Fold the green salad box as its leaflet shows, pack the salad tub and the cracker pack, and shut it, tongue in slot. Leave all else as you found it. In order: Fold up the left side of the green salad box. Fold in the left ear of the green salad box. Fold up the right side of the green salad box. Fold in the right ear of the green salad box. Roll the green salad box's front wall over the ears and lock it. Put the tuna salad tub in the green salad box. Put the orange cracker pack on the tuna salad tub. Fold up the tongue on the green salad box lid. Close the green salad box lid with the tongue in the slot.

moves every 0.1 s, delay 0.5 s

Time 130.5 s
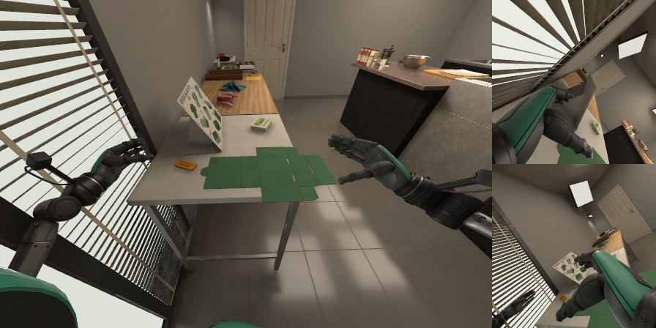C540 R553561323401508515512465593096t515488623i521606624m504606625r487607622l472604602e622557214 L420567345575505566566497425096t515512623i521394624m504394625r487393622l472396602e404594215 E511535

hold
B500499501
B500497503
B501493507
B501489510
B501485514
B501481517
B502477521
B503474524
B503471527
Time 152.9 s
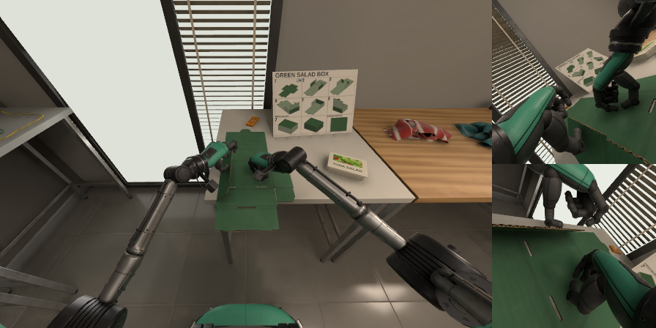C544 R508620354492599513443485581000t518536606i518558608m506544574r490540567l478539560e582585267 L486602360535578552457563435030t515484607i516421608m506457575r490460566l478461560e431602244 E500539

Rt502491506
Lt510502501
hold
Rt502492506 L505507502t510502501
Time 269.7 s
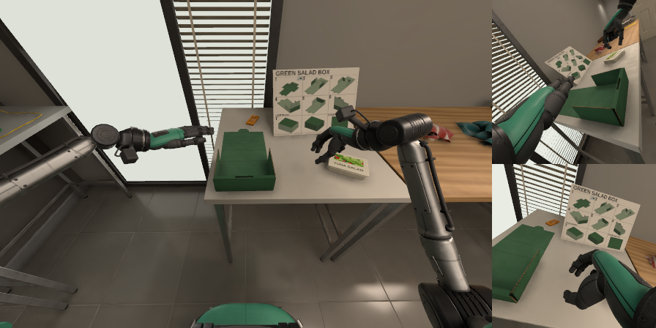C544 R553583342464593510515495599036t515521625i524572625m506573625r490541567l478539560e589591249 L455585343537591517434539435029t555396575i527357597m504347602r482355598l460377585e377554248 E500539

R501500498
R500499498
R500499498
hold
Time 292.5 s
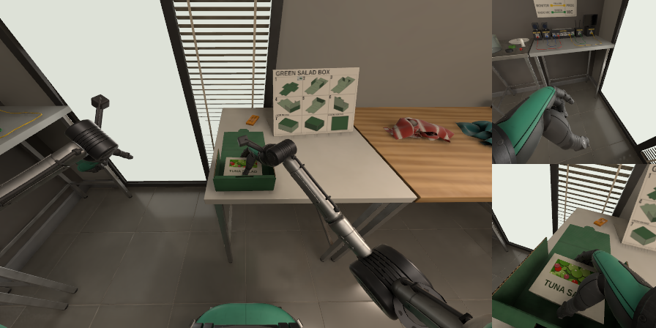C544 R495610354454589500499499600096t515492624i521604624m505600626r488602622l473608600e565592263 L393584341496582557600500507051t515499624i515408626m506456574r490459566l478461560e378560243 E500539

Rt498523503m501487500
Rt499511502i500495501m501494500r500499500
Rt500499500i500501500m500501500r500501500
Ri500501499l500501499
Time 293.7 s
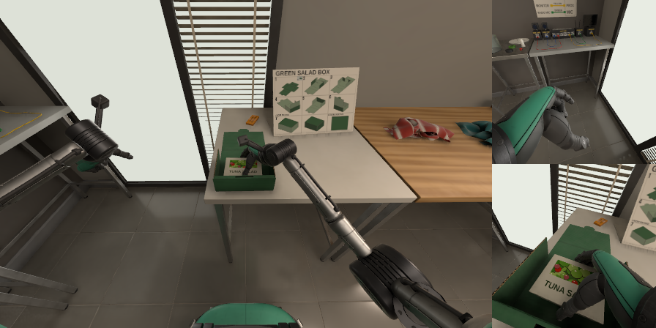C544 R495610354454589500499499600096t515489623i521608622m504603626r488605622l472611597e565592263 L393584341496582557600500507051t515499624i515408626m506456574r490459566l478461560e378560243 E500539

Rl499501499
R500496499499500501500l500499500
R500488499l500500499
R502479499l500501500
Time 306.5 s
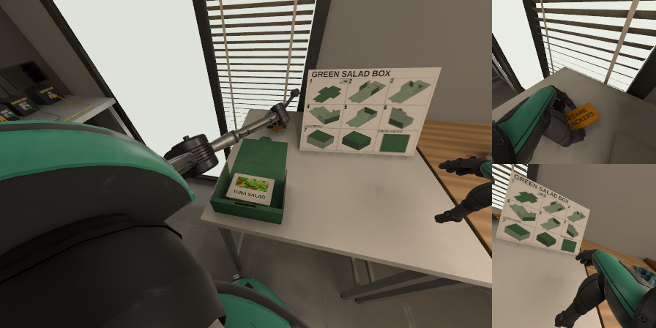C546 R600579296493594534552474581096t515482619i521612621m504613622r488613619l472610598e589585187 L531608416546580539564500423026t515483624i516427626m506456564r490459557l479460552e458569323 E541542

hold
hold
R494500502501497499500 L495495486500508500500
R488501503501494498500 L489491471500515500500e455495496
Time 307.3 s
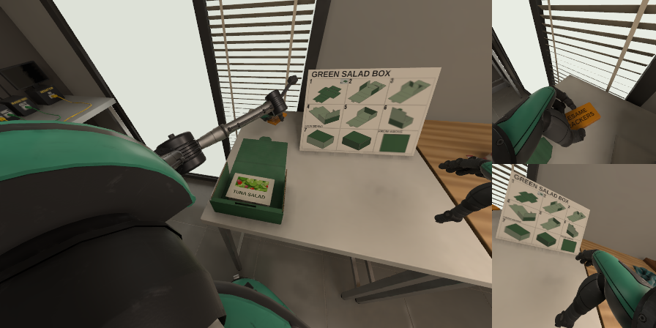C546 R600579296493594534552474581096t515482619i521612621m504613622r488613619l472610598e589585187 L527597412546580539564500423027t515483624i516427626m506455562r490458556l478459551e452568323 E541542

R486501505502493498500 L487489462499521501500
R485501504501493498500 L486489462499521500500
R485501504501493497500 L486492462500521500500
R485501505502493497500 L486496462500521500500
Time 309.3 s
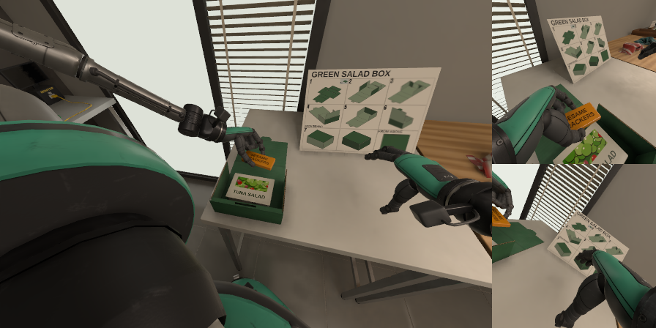C546 R571582305493592539503461592096t515482619i521612621m504613622r488613619l472610598e587587191 L500588335546582465438501421027t515483624i516427626m506455562r490458556l478459551e412491303 E541542

R486501504501493497500 L500515500
R487501504501494497500 L500511500
R491501503501496499500 L500506500
hold
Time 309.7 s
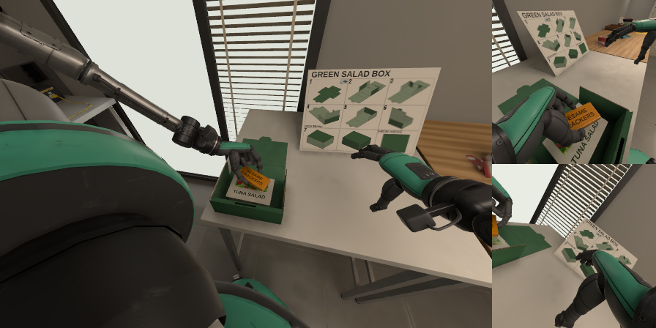C546 R565582307492591540492459591096t515482619i521612621m504613622r488613619l472610598e587587193 L497596324538582457424501435027t515483624i516427626m506455562r490458556l478459551e414492305 E541542

hold
Lt503486498i501513497r499499500
hold
L500501500
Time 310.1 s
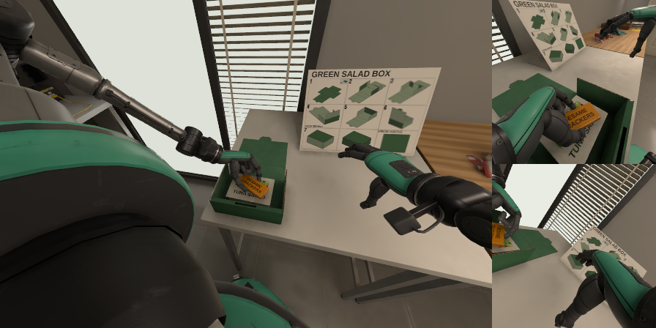C546 R558583310492591541482458589096t515482619i521612621m504613622r488613619l472610598e586587195 L496603323537581455422500437027t515483624i516427626m506455562r490458556l478459551e413498309 E541542

L500502500
L500503500t500486498
L500502500
L500503500
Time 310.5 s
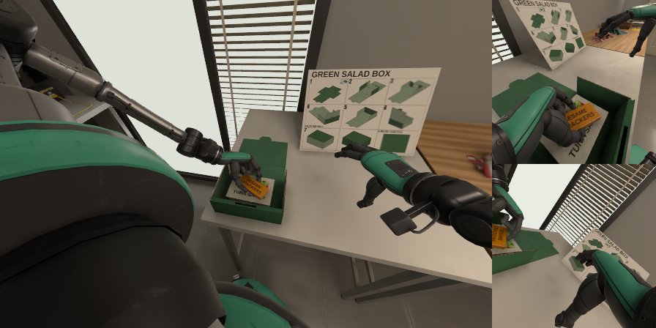C546 R558583310491591542481458589096t515482619i521612621m504613622r488613619l472610598e586587195 L496603323537582455422500437027t515483625i515427626m506455562r490457556l478459551e413498309 E541542

L500499500
hold
hold
hold
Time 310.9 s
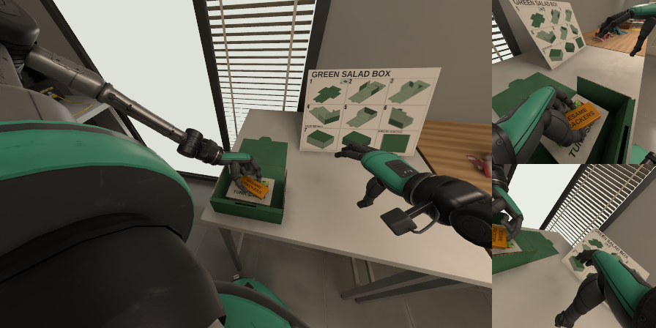C546 R558583310491591542481458589096t515482619i521612621m504613622r488613619l472610598e586587195 L496604323537581455422500437027t517483625i515427625m506455562r489457556l478459551e413499310 E541542

hold
hold
L500500500t500493499i501506499
Lt501500500i500501500
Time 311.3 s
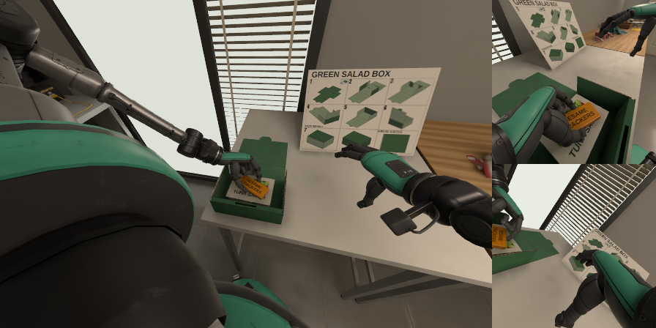C546 R558583310491591542481458589096t515482619i521612621m504613622r488613619l472610598e586587195 L496604323536582455422500437027t516483625i515427625m506455562r489457556l478459551e413499310 E541542

Lt500501500i500499500
Lt500502500i500499500
Lt500502500i500498500
Lt500503500i500497500
Lt500507500i500491500m500501504r500502503l500500502
Lt499505500i500491500m500501506r500501503l500501503
Lm500499507r500502506l501502506
Lm500500506r500500504
Lm500500505r500500502l500500503
Lm500501504r500500502l500500502
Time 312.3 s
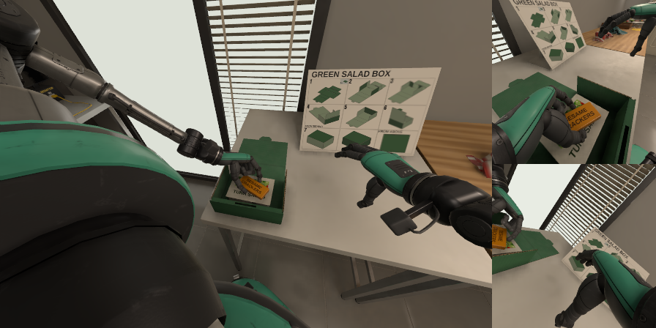C546 R558583310491591542481458589096t515482619i521612621m504613622r488613619l472610598e586587195 L496604323537582455422500437033t516487625i515423625m506455562r489457556l478459551e413499310 E541542

L500496500
L500488500r500500502l501501502
L501479500r500500502l501500501
L501472502l501500501
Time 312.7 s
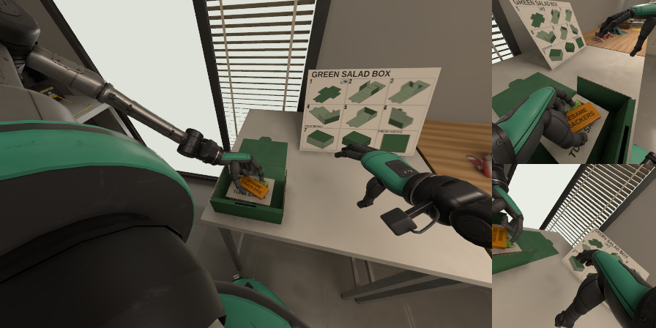C546 R558583310491591542481458589096t515482619i521612621m504613622r488613619l472610598e586587195 L496604323537582455422500437041t515491625i515415625m506456571r490459562l478461557e413499310 E541542

L501467504r500501501
L502463506
L502469505r500501501
L501483502e505487490
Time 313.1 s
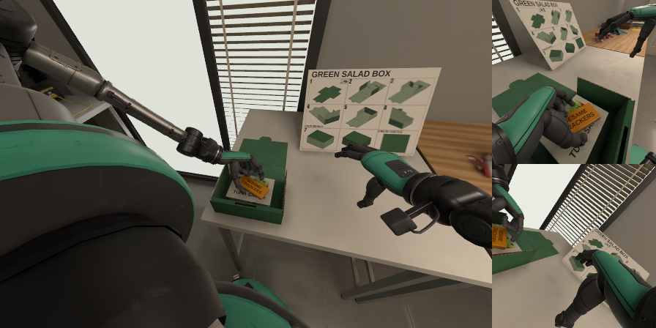C546 R558583310491591541481458589096t515482619i521612621m504613622r488613619l472610598e587587195 L496602323537581455422500437041t515492625i515415625m506457574r490459564l478461559e413497309 E541542

Le499498497
L499500500500500500500
hold
L500500500i500499500
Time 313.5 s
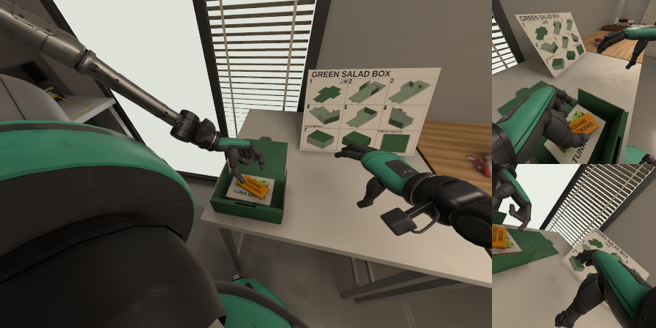C546 R558583310491591542481458589096t515482619i521612621m504613622r488613619l472610598e586587195 L497587325537582456423500437041t515492625i515415625m506457574r490460566l479461560e420482301 E541542

Lt500505501i500494501
Lt500512500i500486500
L500500500t500517499i500483499
Lt500515498i500487498
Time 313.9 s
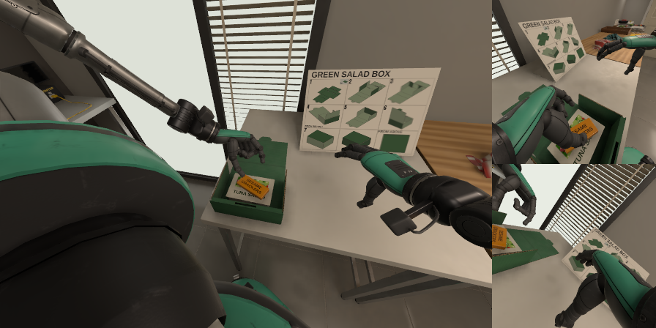C546 R558583310491591542481458589096t515482619i521612621m504613622r488613619l472610598e587587195 L497585325537582455423500437041t515492625i515415625m506457574r490460566l479461560e420481300 E541542

Li500493498
hold
hold
hold
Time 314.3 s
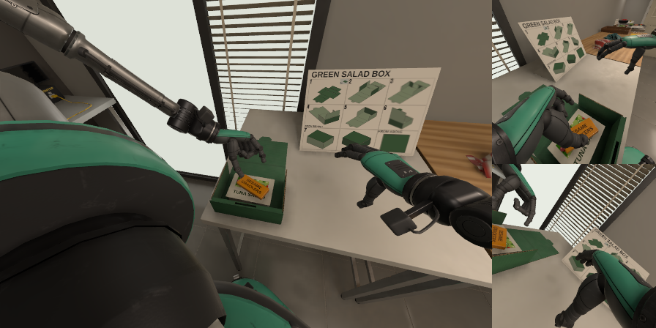C546 R558583310491591542481458589096t515482619i521612621m504613622r488613619l472610598e586587195 L497585325536582456423500437054t515500625i515404626m506457574r490460566l479461560e420481300 E541542

Rm500499500
Rt500501501i498498501m500483500r500491502l500498501
Rt500504503i496496503m500452490r500462499l501479508
Rt500506504i495495503m501440468r501434475l505445501
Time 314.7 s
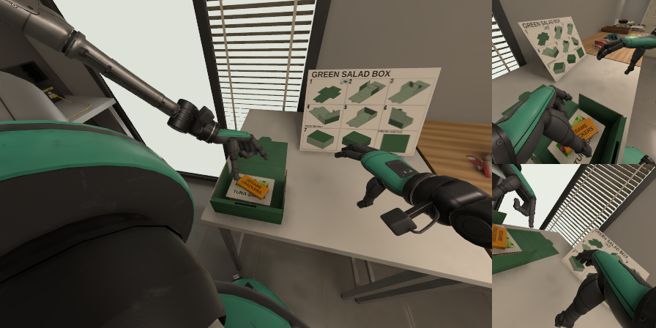C546 R558583310491591542481458589096t515482619i521612621m504613622r488613619l472610598e586587195 L497585325536582456423500437070t515512623i515398625m506457574r490460566l479461560e420481300 E541542

Ri496495502m502453455r502441450l507434473
Ri498497501m502479465r501469454l505455455
Rm501494483r501495476l501485465
Rm501499494r501500492l500500483
Rr500500495
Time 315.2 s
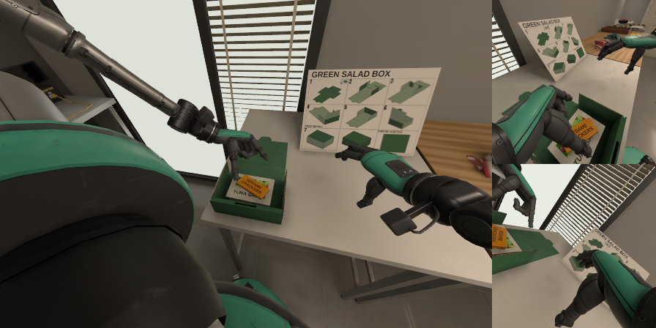C546 R558583310491591542481458589096t515482621i519610622m504590622r488598621l472604602e586587195 L497585325536582456423500437070t515512623i515398625m506457574r490460566l479461560e420481300 E541542

Rm500500499r500500498l501500498
R496501506t500511501i500494501r500500498l501500499 L502500505500496501500t500491501i500505500
R490503516499498500500t500516501i500489501 L507500514501488502500t500485501i500511500
R485504524499497500500t500515498i500488501 L510499521501482503500t500486499i500510500
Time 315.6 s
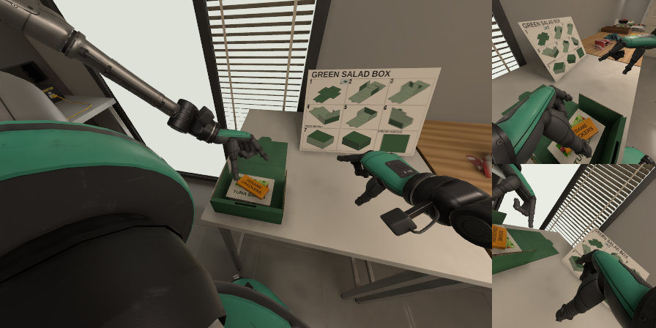C546 R558583310491591542481458589071t515488623i515604624m506544576r490540570l478539564e586587195 L497585325536582456423500437070t515512623i515398625m506457574r490460566l479461560e420481300 E541542

R483504527499497500500t500512491i500492498 L511500524502480503500t500489494i500506498
R483505527499497499500t500513483i499491490 L511500524502480504500t500489487i500507490
R483505526499497499500i500489483 L512500523502480504500t501490485i501511483
R483505526t501510491i501490485 L512499523502480504500t501491498i501507497r500500499l500500499
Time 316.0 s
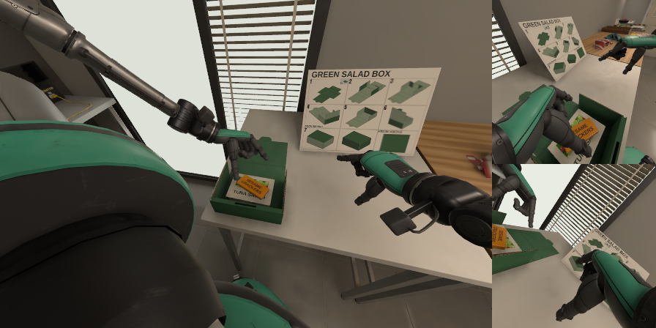C546 R557583311491591541481458589063t515494624i515600626m506544574r490540567l479539560e586587198 L497585327537582457425499434062t515507624i515402626m506457574r490460566l479461560e419482300 E541542

R483505526500498500500t501511497i501490491 L512500523502479503500t500501500i500498499r501500500l500501500e477546513
R483505527500497500500t501511499i501490497e493492525 L512500523502479504500t500500497i500501496l500500501e487544516
R483504527499497500500t501510500i501490500e499486525 L513500524502479504500t500494495i501509494m500500499r500500499l500500499
R485505524499497500500t501506500i502488500e498487523 L513500522502481503500t501484496i502517495m500500497r500500497l501500497
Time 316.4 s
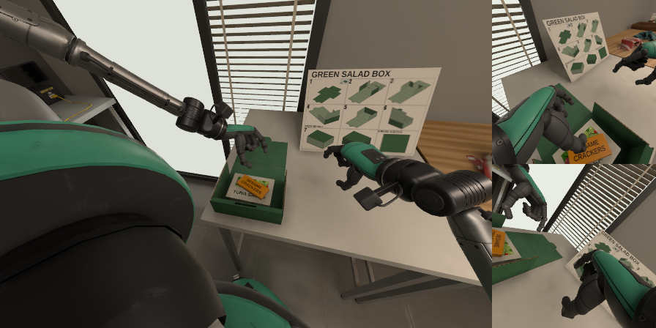C546 R550585322490592539476460588036t516513612i515584620m506544574r490540566l479539560e582586210 L502585337543585470446498416038t515489615i515416620m506457574r490460566l479461560e412490301 E541542

R487503520i501489500 L511500519502484503500t499501500i499498500m500500501r499500500l501500500
R488503517500498500500t500504500i501495500 L509500516502486502500t500499499i500501497m500500499r500499500l500499500
R488503518500498500500t500505500i500497500 L506500518502487503500t500509498i499491497m500500502r500500502l500500501e504589508
R486506522500498500500t500499498i501496498m500500499r500500499l500500499 L505503522502489505500t500505499i500495498r500500501l500500501
